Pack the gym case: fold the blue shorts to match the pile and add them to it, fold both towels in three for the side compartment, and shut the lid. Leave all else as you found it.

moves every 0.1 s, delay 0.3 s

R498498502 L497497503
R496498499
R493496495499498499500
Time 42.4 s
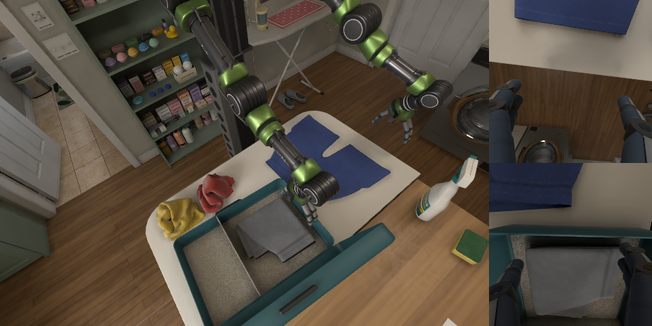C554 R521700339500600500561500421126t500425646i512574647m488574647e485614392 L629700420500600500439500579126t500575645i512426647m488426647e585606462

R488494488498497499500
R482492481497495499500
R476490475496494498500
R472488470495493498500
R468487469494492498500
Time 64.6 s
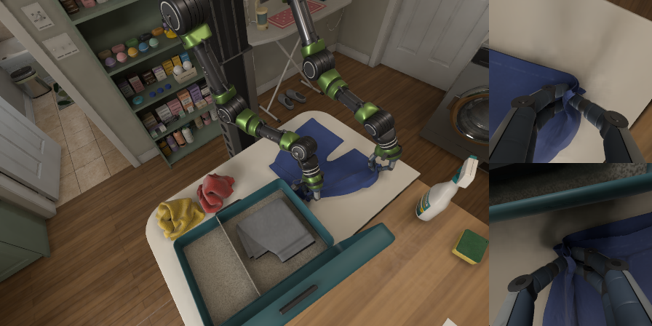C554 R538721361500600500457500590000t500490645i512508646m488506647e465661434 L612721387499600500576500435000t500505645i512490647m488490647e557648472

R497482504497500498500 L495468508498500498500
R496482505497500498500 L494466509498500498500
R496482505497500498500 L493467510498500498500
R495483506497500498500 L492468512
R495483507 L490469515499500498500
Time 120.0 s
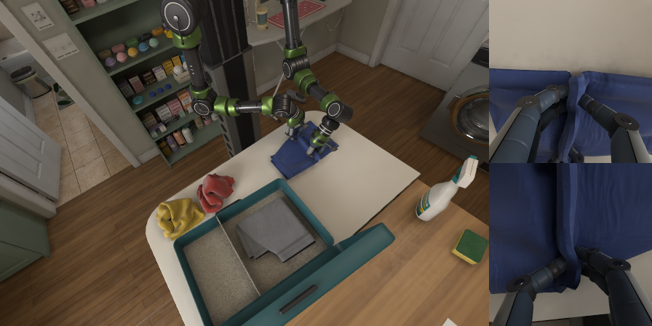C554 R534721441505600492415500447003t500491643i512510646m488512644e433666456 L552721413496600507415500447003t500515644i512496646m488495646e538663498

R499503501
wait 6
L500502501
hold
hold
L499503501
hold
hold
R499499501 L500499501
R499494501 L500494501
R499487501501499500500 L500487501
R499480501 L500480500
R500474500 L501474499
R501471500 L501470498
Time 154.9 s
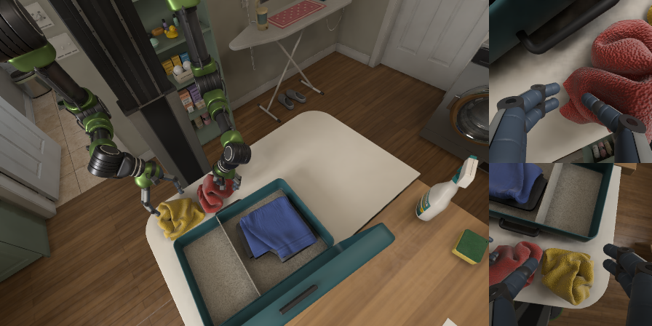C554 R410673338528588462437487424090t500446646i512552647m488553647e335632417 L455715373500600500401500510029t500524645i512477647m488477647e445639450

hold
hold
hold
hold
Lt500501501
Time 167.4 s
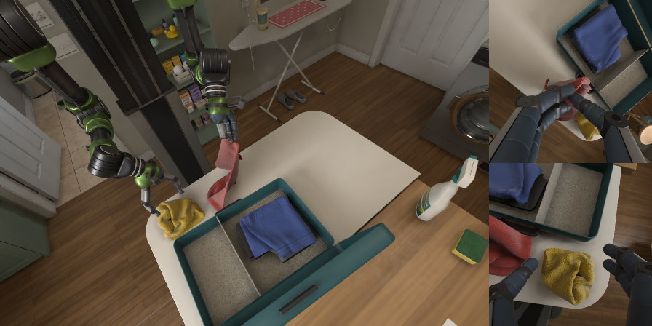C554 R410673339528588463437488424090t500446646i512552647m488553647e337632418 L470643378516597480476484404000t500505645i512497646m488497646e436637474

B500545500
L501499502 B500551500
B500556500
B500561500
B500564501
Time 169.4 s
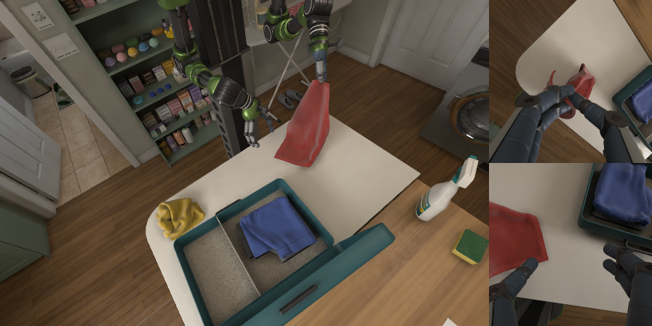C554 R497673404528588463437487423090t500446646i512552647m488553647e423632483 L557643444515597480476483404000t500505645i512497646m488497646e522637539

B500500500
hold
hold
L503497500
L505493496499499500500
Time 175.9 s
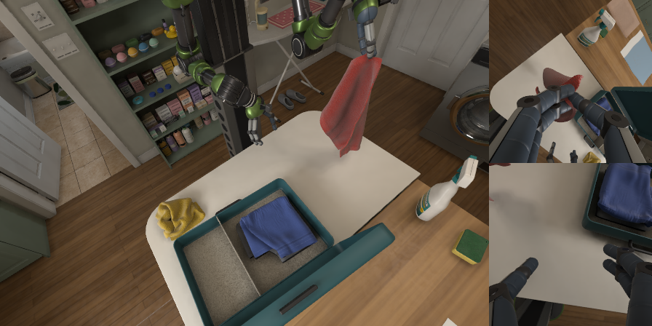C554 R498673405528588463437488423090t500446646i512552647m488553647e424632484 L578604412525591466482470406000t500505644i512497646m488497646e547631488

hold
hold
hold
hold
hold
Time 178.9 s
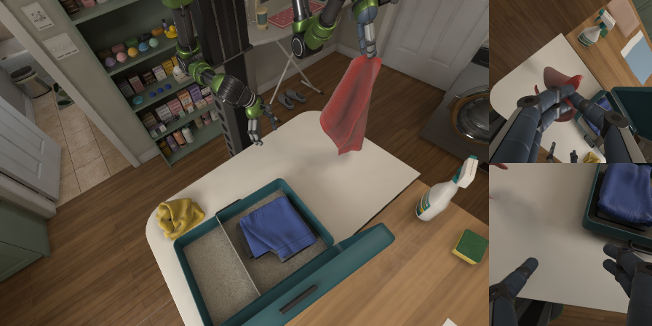C554 R498673405528588463437488423090t500446646i512552647m488553647e424632484 L578604412525591466482470406000t500505644i512497646m488497646e547631488

hold
hold
hold
hold
hold
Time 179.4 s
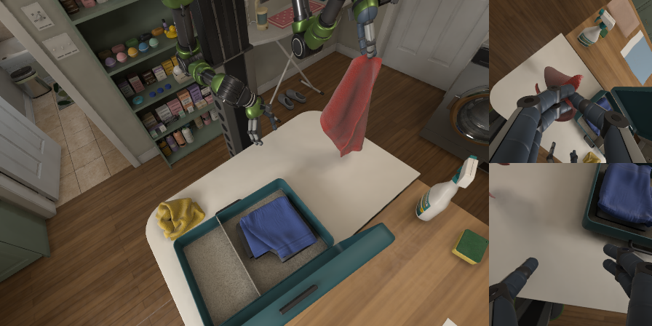C554 R498673405528588463437488423090t500446646i512552647m488553647e424632484 L578604412525591466482470406000t500505644i512497646m488497646e547631488

hold
hold
hold
hold
hold
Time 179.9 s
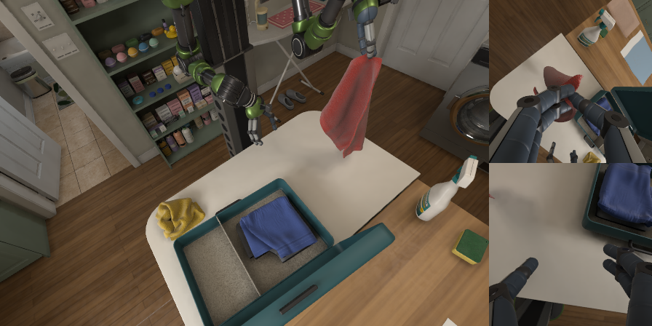C554 R498673405528588463437488423090t500446646i512552647m488553647e424632484 L578604412525591466482470406000t500505644i512497646m488497646e547631488

hold
hold
hold
hold
hold
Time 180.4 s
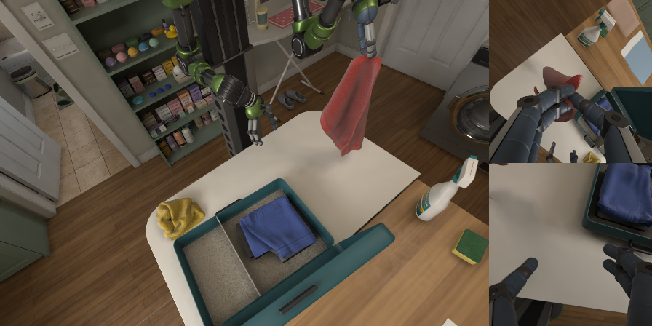C554 R498673405528588463437488423090t500446646i512552647m488553647e424632484 L578604412525591466482470406000t500505644i512497646m488497646e547631488

hold
hold
hold
hold
R501500500502502499500t500504500i500495500m500494500
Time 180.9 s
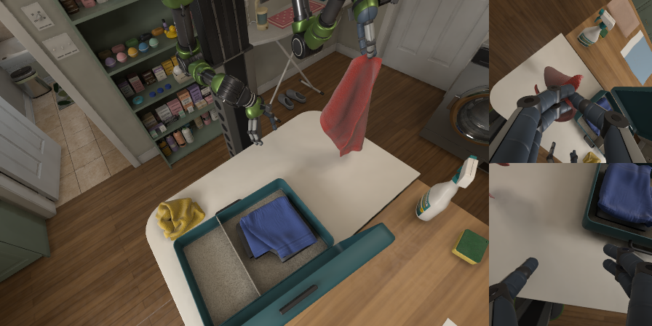C554 R498673405528588463437488423090t500446646i512552647m488553647e424632484 L578604412525591466482470406000t500505644i512497646m488497646e547631488

R504500498504504498500t500511500i500489500m500488500
R508501496507507497500i500489500m500488500
R511501494509509496500t500511500i500488500m500488500
R514502492511512495500t500510500i500495500m500495500
R516502491513514495500t500504500i500495500m500495500
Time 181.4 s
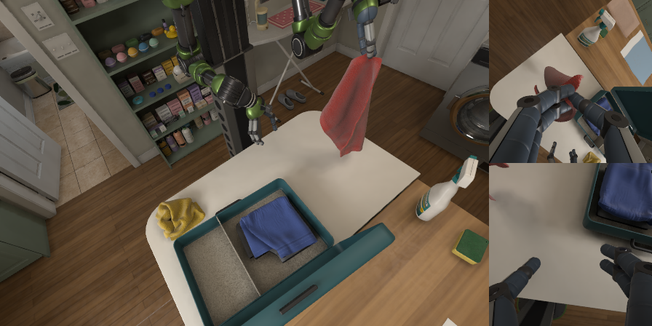C554 R500673404528589465434492426073t500454646i512544647m488544647e425633482 L578604412525591466482470406000t500505644i512497646m488497646e547631488

R516503491515515494500t500504500i500496500m500497500
R517503491515515494500t500506498i500494499m500494499
R517504491515515493500t500502500i500498500m500498500
R517504491514514494500t500506499i500496500m500495500
R517504492514514494500t500498500i500501500m500501500
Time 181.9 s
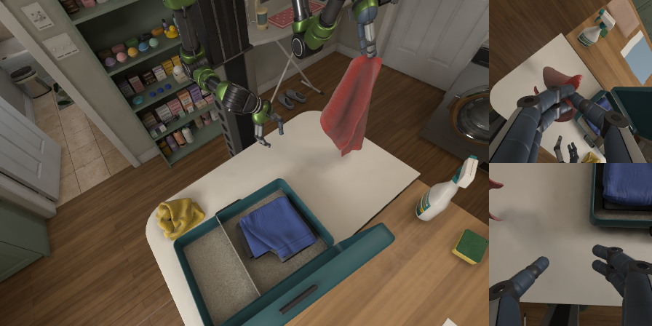C554 R507674400530593478420512441056t500463646i512536647m488536647e430635475 L578604412525591466482470406000t500505644i512497646m488497646e547631488

R518504492514515494500m500501500
R518505492515515493500
R518505492514515493500
R517505492514515493500
R517505493514515494500
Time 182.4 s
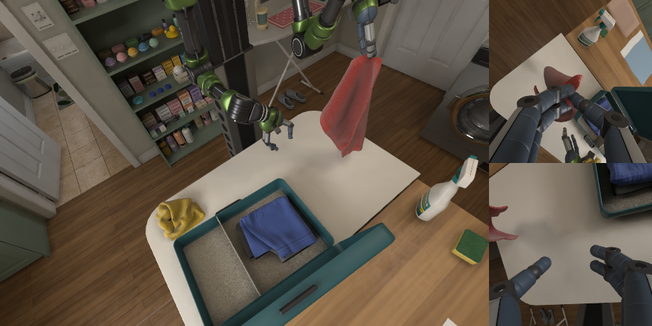C554 R516677396537593493411533468055t500463645i512536646m488535646e434637469 L578604412525591466482470406000t500505644i512497646m488497646e547631488

R518506493515515494500
R518506493515515494500
R519506492515514496500
R518506493516512498500
R519506493518511500500
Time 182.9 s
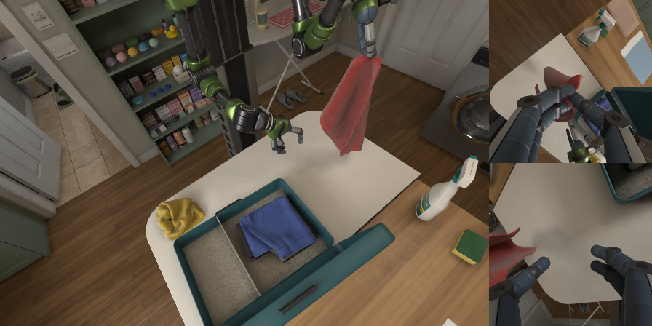C554 R523679393544590503410544495055t500463645i512536646m488535646e437638464 L578604412525591466482470406000t500505644i512497646m488497646e547631488

R519506493519510502500
R520507492519510503500
R519507493519509503500
R519508494519509502500
R519508494519509502500
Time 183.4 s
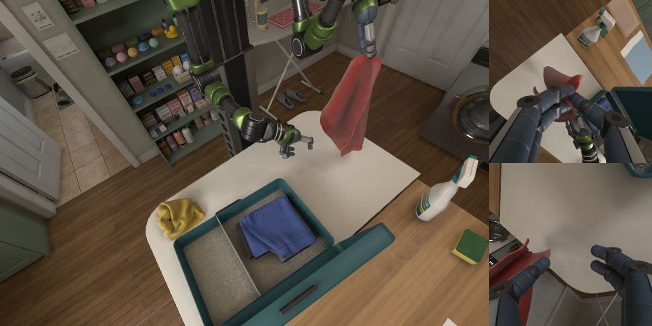C554 R532682389546587519412542522055t500463645i512536646m488535646e443639455 L578604412525591466482470406000t500505644i512497646m488497646e547631488

R520508494519510503500
R520509494519510503500
R520509494519510503500
R520510494519510503500
R520509495519509503500
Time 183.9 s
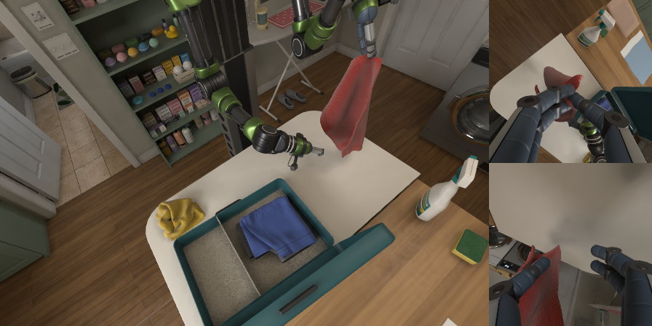C554 R542687386548579539416527548055t500463645i512536646m488535646e450638444 L578604412525591466482470406000t500505644i512497646m488497646e547631489

R520510495518509502500
R518509496517509502500
R516509497515508502500
R512506498512506502500
R509504498508504501500
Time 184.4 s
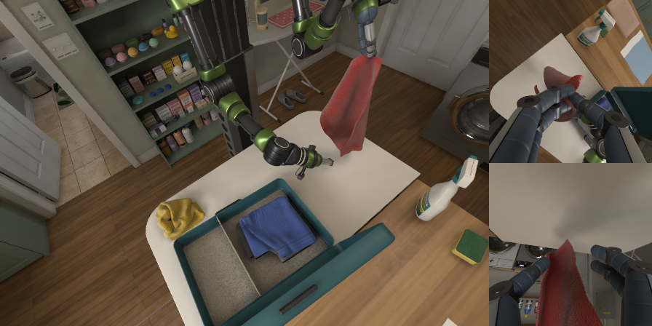C554 R550691384551568553423510563055t500463645i512536646m488535646e458635434 L578604412525591466482470406000t500505644i512497646m488497646e547631489

R505502499505503501500
hold
hold
hold
hold
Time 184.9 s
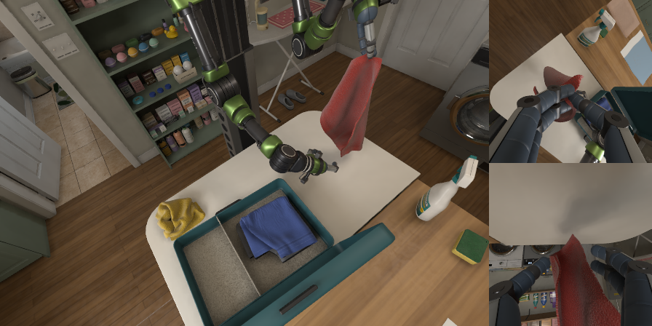C554 R554693383554561558427500568055t500463645i512536646m488535646e461634430 L578604412525591466482470406000t500505644i512497646m488497646e547631489

hold
R499499501
hold
hold
R502499501
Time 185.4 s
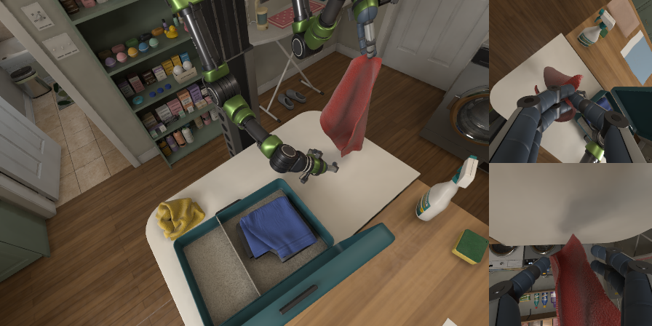C554 R554693383554562558427500568055t500463645i512536646m488535646e461634430 L578604412525591466482470406000t500505644i512497646m488497646e547631489

R505499501500501499500
R510500501
R514501501501502499500
R518501502501502499500
R520501505501503499500
R520502508501503499500
R519502510501503499500
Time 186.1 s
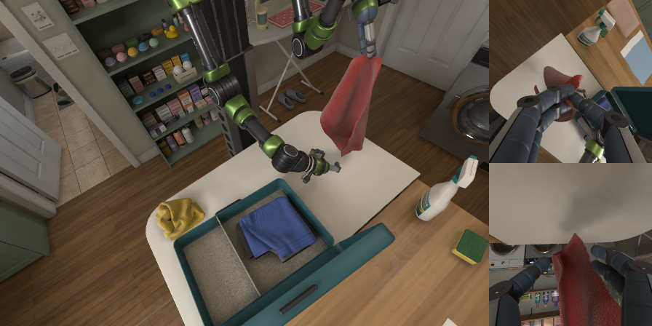C554 R558693383555561557428500570055t500463645i512536646m488535646e464633428 L578604412525591466482470406000t500505644i512497646m488497646e547631489

R517502512
R516502514500501499500
R514502514
R512502513
R510501510
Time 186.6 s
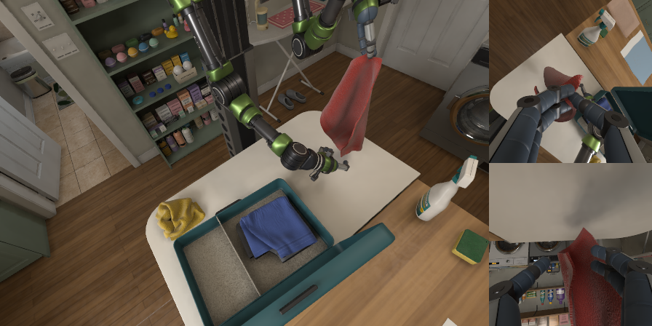C554 R566694386558559556431500572055t500463645i512536646m488535646e467632428 L578604412525591466482470406000t500505644i512497646m488497646e547631489

R507501508
hold
R501500503
hold
hold
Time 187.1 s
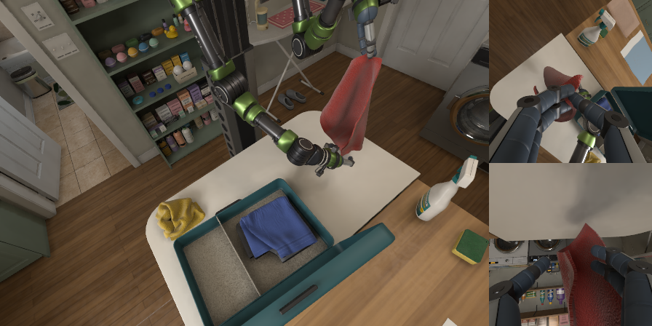C554 R572695390558559556431500572055t500463645i512536646m488535646e469632429 L578604412525591466482470406000t500505644i512497646m488497646e547631489

hold
hold
Rt500505500i500495500m500495500
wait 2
Rt500504500i500495500m500495500
Rt500504500i500495500m500495500
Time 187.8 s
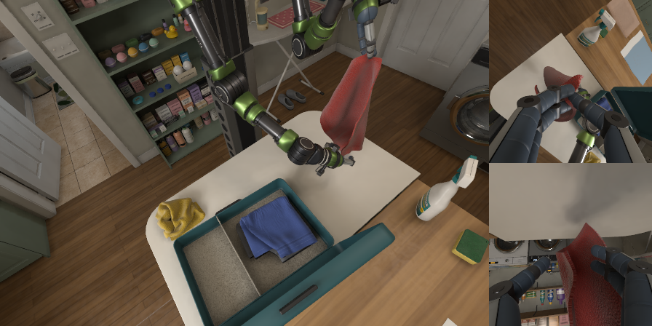C554 R572695391558559556431500572052t500465645i512534646m488533646e469632429 L578604412525591466482470406000t500505644i512497646m488497646e547631489

Rt500504500i500495500m500495500
Rt500504500i500495500m500495500
Rt500504500i500495500m500495500
Rt500504500i500495500m500495500
Rt500504500i500495500m500495500
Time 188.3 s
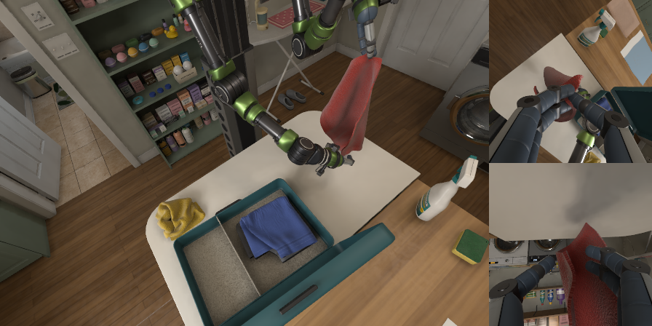C554 R572695391558559556431500572039t500471645i512527646m488526646e469632429 L578604412525591466482470406000t500505644i512497646m488497646e547631489

Rt500504500i500495500m500496500
Rt500504500i500495500m500496500
Rt500504500i500495500m500496500
Rt500504500i500495500m500496500
Rt500504500i500495500m500496500
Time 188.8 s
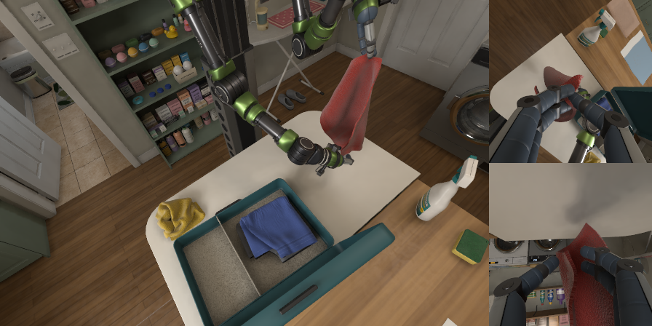C554 R572695391558559556431500572026t500477645i512520646m488520646e469632429 L578604412525591466482470406000t500505644i512497646m488497646e547631489

Rt500504500i500495500m500496500
Rt500504500i500495500m500496500
Rt500504500i500495500m500495500
Rt500504500i500495500m500495500
Rt500504500i500495500m500495500
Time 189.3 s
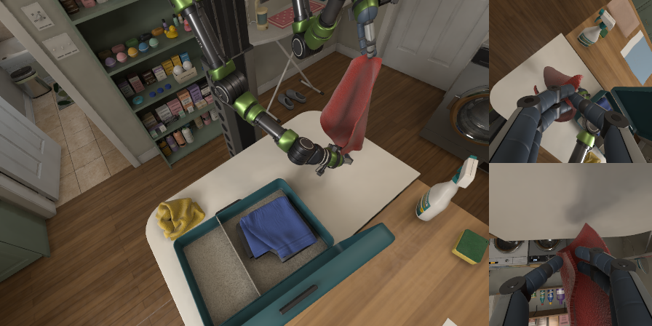C554 R572695391558559556431500572014t500483645i512513647m488514646e469632429 L578604412525591466482470406000t500505644i512497646m488497646e547631489

Rt500504500i500495500m500495500
Rt500504500i500495500m500495500
Rt500504500i500495500m500495500
Rt500504500i500495500m500495500
Rt500505500i500495500m500494500
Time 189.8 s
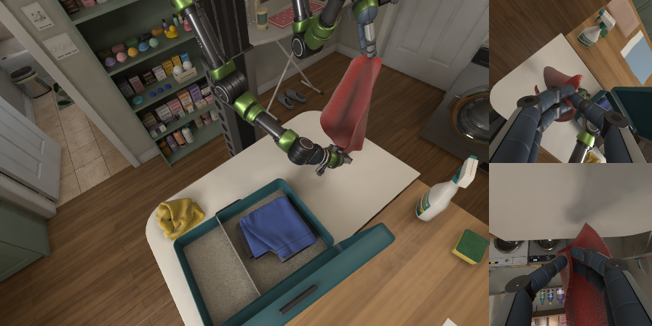C554 R572695391558559556431500572002t500488645i512507647m488508647e469632429 L578604412525591466482470406000t500505644i512497646m488497646e547631489

Rt500504500i500495499
Rt500515493i500487494m500488494
Rt500528484i500477487m500477487
Rt500535476i500470482m500471482
Ri500472483
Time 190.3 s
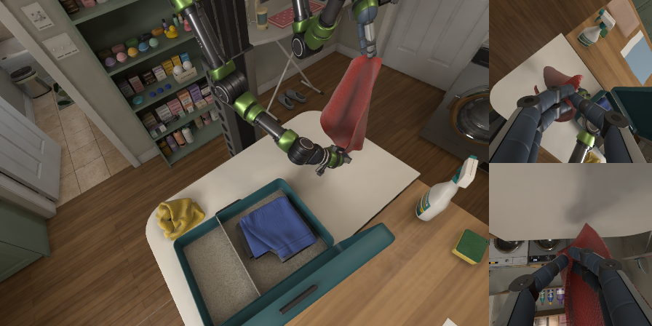C554 R572695391558559556431500572000t500490646i512503648m488504648e469632429 L578604412525591466482470406000t500505644i512497646m488497646e547631489

hold
hold
Ri500475484
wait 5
R496497499499498501500 L501499503500501499500
R492494497498497501500 L504500505500502499500
R487490494496495502500 L507500508500504498500
R483487493495493503500 L510501511501505497500
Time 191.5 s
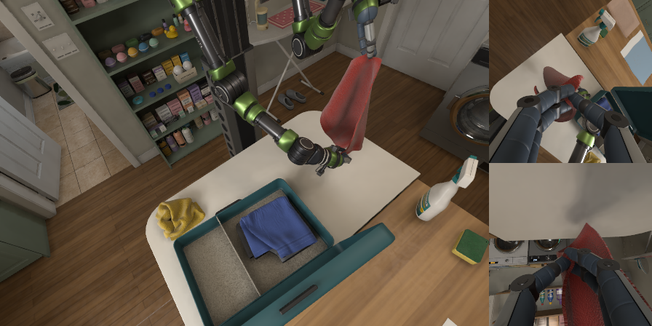C554 R571695391558559556430500572000t500492645i512500646m488503647e469632429 L578604412525591466481470406000t500505644i512497646m488497646e547631489

R479484492494491504500 L512501513501507496500
R476481492494489505500 L515503514501508496500
R474480492493488505500 L515504515501508496500
R474479492493488506500 L515505515501508496500
R475479492493488506500 L513506515501508495500
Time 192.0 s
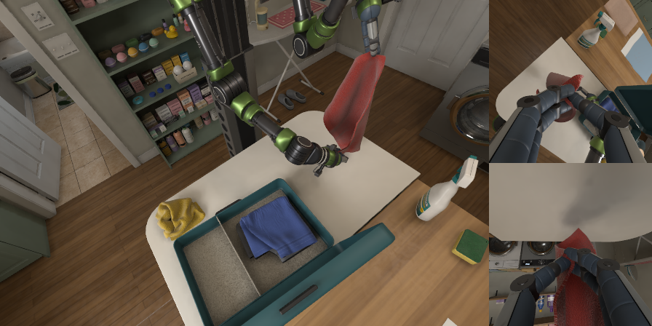C554 R563689387547567558422502562000t500492645i512500646m488503647e466632429 L584605417526590465471473408000t500505644i512497646m488497646e549632491

R475478493493488505500 L513506514501509495500
R476478495492488505500 L512507514501509495500
R476477496492489505500 L512508514502508496500
R476476497491492505500t500532479 L510509515502508496500
R475475497490495504500 L509510516502508496500
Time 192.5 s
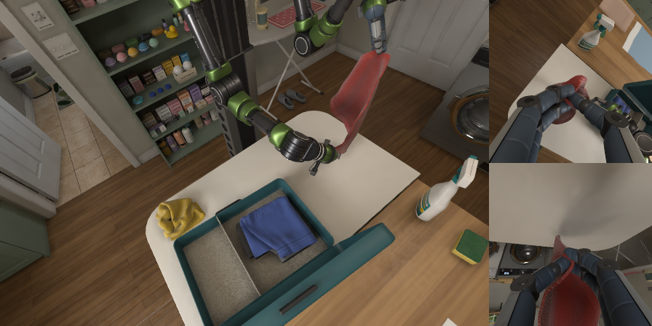C554 R552681384533576557413501549000t500492645i512500646m488503647e464633428 L590607422528589463459476412000t500505645i512497646m488497646e551633497

R474474498489497503500 L507512517502508496500
R473473499489498503500 L506515519502508496500
R473472500488499503500 L504517520502508496500
R473472500488499503500 L503518522502508496500
R474473502488499503500 L502519522502508495500
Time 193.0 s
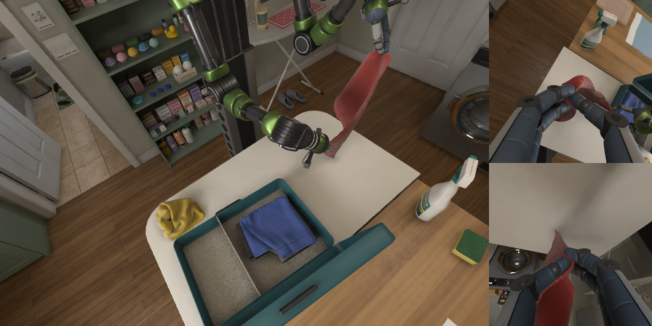C554 R540669382523586545409503541000t500493645i512500646m488503647e460635432 L595613430529588462446482418000t500505645i512497646m488497646e550635502

R475474503489498503500 L500521522502508496500
R477475504489498503500 L498522522502508496500
R478477506488498503500 L496521521502508496500
R481480508488499503500 L494521520502508496500
R483483510489499503500 L492521519503507496500
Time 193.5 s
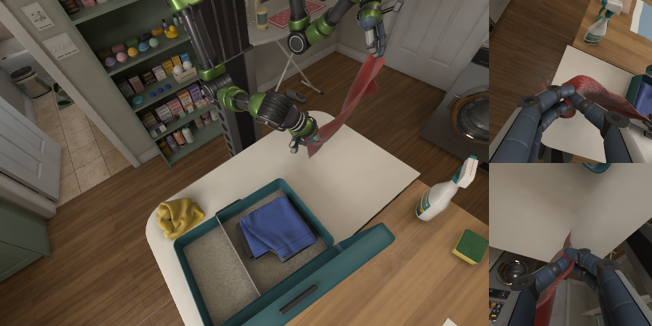C554 R529658383518594529408506539000t500493645i512500646m488503647e455637438 L595623439529587460435488425000t500505645i512497646m488497646e544637511

R484485512489500503500 L490521518503507497500
R484486513490500503500 L489521518504507498500
R484487514490500504500 L488521519504507499500i500521487
R485488515490500504500 L487522520504507498500i500518489
R485490515489500503500 L486523521504506498500
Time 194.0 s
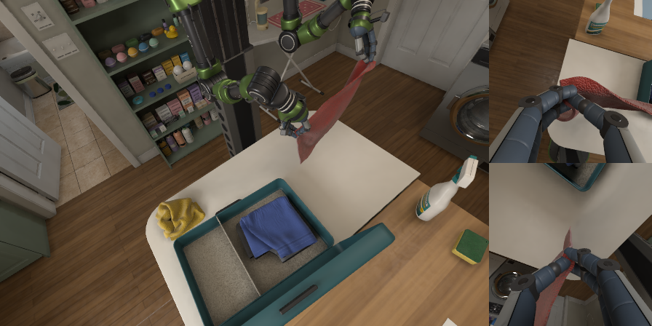C554 R523651387514598514408508538000t500493645i512500646m488503647e450638445 L592631446529587460427493432000t500505644i512502643m488497646e534639519

R485491516490500503500 L485523521504506498500
R486493516491500503500 L486521520504506499500
R488494514492500503500 L486519518503506499500
R490496511493500502500 L489516514503504499500
R493497508495499502500 L492512511502503499500
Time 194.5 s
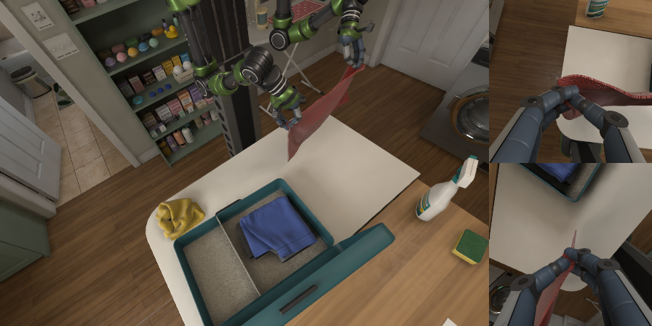C554 R516647393509600499407508536000t500493645i512500646m488503647e445639453 L587641455528588463421499439000t500505644i512502644m488497646e524638526

R496498505
L497502504
hold
hold
hold
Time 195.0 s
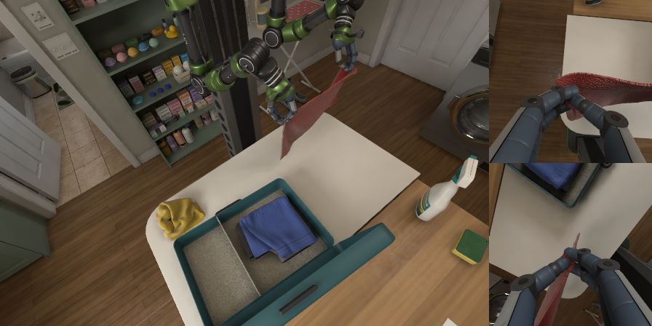C554 R514646396506600492407508535000t500493645i512500646m488503647e441639456 L584646459527589464418502443000t500505644i512502644m488497646e518638529

hold
hold
hold
hold
hold
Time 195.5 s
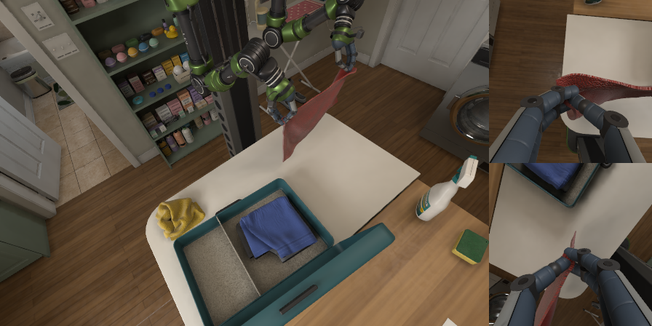C554 R514646396506600492407508535000t500493645i512500646m488503647e441639456 L584646459527589464418502443000t500505644i512502644m488497646e518638529

hold
hold
hold
hold
hold
